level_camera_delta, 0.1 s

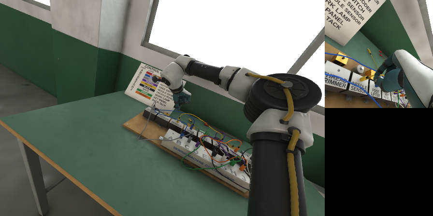R 172 214 541, 36 93 3, 54 -23 81, 0, tips 15 42 122, 17 52 124, 7 44 70, -10 40 62, -21 39 56. Base. Head -52 10. Camera 373, 14 41 90, 94 -33 0

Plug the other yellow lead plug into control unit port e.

R498499502502514514500t500496501i499504501m500500501r500500501l500500501 B500500500
